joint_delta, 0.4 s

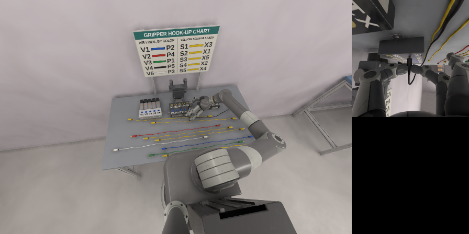R joints 83 112 80 96 140 -71 34, 583 -54 921, 21 79 -58, -96 26 1, 5, tips 0 -17 158, 30 98 175, 0 11 161, -30 94 177. Torso joints 908. Base. Camera 6 146 1762, 51 -8 -86, -15 -99 0

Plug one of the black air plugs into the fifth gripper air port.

R498503497495496502496495t500514490i500498502m500479486r500501500 B500500500
